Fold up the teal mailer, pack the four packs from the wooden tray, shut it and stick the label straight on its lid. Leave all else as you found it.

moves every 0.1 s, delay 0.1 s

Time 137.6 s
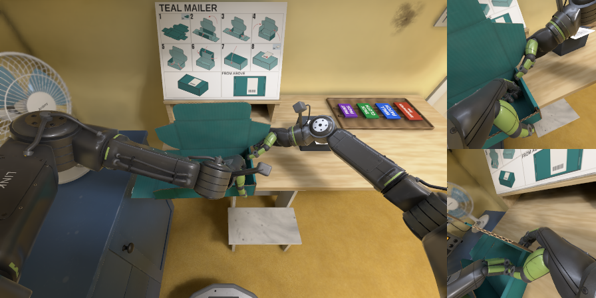C549 R518620354424546454462525589046t522517625i524577625m506579625r490541563l479539557e601592287 L514628333534594503501502400068t515496624i520412626m504413625r487417621l473415609e424564310 E500549

R494504497r500500498l500501498 L503498500
Ri500497500m500498500r500500498
Ri500498500
R497503497500499499500t494502500m500499500
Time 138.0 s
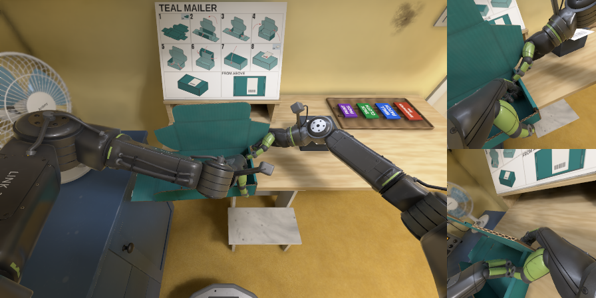C549 R517620354424546455462525589044t521518624i524576625m506578625r490541561l479540555e601592288 L515628333534594503501503400069t515496624i520412626m504413625r487417621l473415609e425564310 E500549

Rt494501500
Rt494500500i500499500m501500500r500500501l500499501
Rr500500502l500499502 L500502499
L500505499
R498500498499499501500r500500502 L500507499
R499497499497500502500m499500500l501500501 L499507499
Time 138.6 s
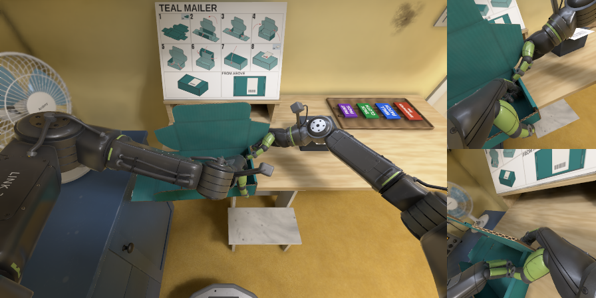C549 R517621354424546455462526589045t521517624i524576625m507578625r490541563l478539557e601592288 L515629333534594503501503400069t515497624i520412626m504413625r487417621l473415609e425565310 E500549

R500494499496501503500i500499500 L499505500
R502491499496501504500
R506493500498499503500
R508496501500496501500t500501500m500498500 L499503499
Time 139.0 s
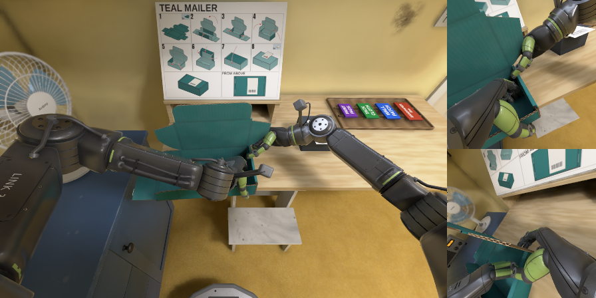C549 R518618354421540453462529588046t516518624i524576626m506580625r490541564l479539558e601592288 L515630333534594503501503400070t516497624i520412626m504413625r487417621l473415609e425566310 E500549

R509499501503494499500t499501500
R509503501506494497500t499502500i500498500r500500499l500500499
R506507500508496496500t499501500
R503509498510497497500
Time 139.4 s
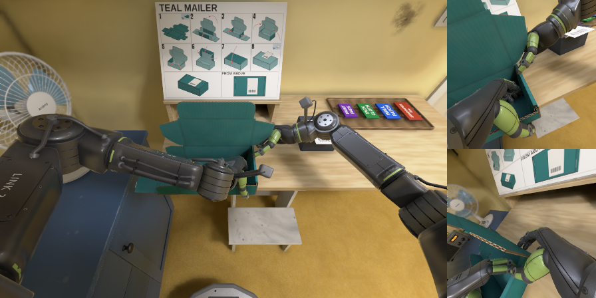C549 R521618354424541450457527586046t517518624i524577626m506580626r490541564l479539558e600592289 L515630333534594503501503400069t516497624i520412626m504413625r488417621l473415609e425566309 E500549

R500511495512499497500t494500500e505502494
R497512494511501496500e506503492 Li501500500
R495512493507501496500r500500501l500500501e504504493
R493512493504501497500
